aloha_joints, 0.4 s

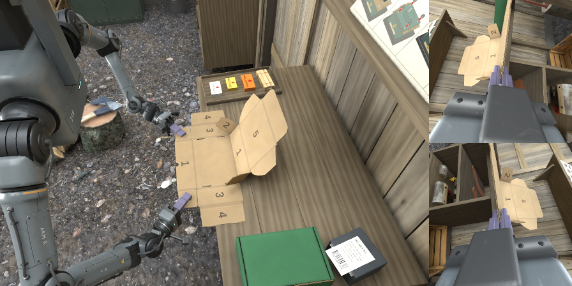R joints -3 50 -62 94 24 34 -55, 362 -143 1, 64 77 0, 0 -1 100, 6. L joints 11 55 -83 92 41 32 -45, 361 165 3, 64 -77 -1, -1 0 -100, 6. Torso joints 489. Base. Camera 434 -738 989, 4 65 -76, 99 -12 -5
[0.185, 0.952, -1.450, 1.613, 0.719, 0.554, -0.789, 0.07, -0.046, 0.874, -1.079, 1.638, 0.427, 0.597, -0.965, 0.07, 0.489, 0.000, 0.000, 0.000]

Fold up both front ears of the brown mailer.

[0.341, 1.161, -1.470, 1.924, 0.359, 0.199, -0.455, 0.00, 0.008, 1.062, -1.027, 1.923, 0.148, 0.198, -0.576, 0.00, 0.488, 0.000, 0.000, 0.000]
